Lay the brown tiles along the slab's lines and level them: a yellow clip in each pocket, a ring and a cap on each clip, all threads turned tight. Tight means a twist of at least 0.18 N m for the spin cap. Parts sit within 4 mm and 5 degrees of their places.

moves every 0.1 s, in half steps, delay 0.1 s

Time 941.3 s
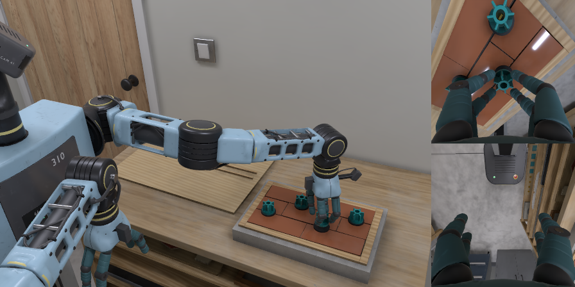C532 R440658395500600500547500588112t519434631i519566631m481566631r481434631e416613323 L556687459500600499525500403024t519520631i519480631m481480631r481521631e482617441

L498498499500368500500
L497498501500394500500t500496500i500505500m500504500r500495500e501502503
L496500500500426500500
L496498500500452500500t500496500i500505500m500504500r500495500
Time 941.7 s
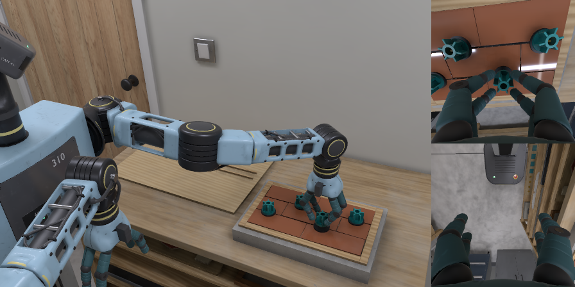C532 R440658395500600500547500588112t519434631i519566631m481566631r481434631e416613323 L556687459500600499583500444024t519520631i519480631m481480631r481520631e482618441

Lt500496500i500505500m500504500r500495500
Lt500501500i500505500m500504500r500495500
Lt500501500i500505500m500499500r500495500
Li500505500m500499500r500495500
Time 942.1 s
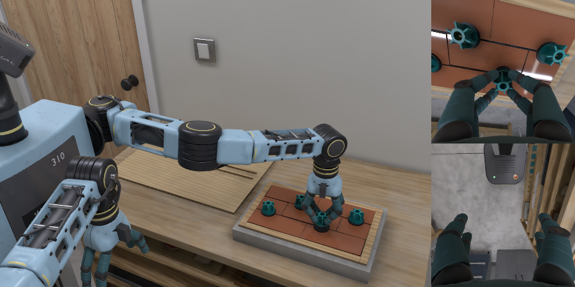C532 R440658395500600500547500588112t519434631i519566631m481566631r481434631e416613323 L556687458500600500595500469013t519516631i519486631m481484631r481514631e482618441

Li500505500r500495500
Li500505500r500499500
L497500501500512500500t500497499i500504498m500505499r500495498
L497500501500534500500t500493498i500509495m500511496r500489495
